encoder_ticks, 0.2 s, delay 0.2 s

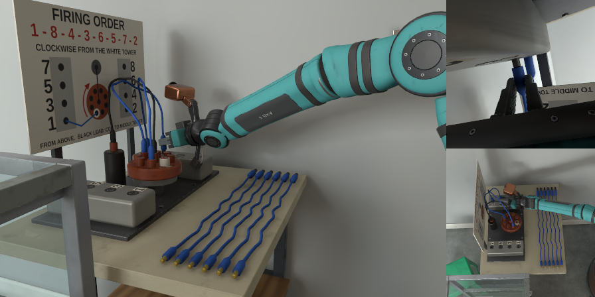R joints 45 25 89 135 11 -138, 806 -706 910, 76 -58 -28, 61 80 0, 15. Camera 571 387 1142, 5 -97 -22, -100 -5 0
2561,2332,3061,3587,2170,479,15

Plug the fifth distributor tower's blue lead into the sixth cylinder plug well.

2560,2338,3069,3634,2178,432,0
